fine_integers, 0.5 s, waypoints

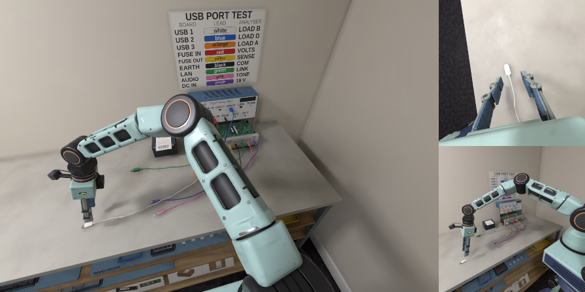R 455 490 926, -4 31 -95, 99 11 -1, 50. Base. Camera 1 116 1554, 72 -18 -67, -24 -97 0
45515,48989,92566,-19274,-21430,-2965,4993,0,0,0

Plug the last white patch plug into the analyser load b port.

43981,51214,89590,-18894,-21664,-3032,4993,4,-3,-1
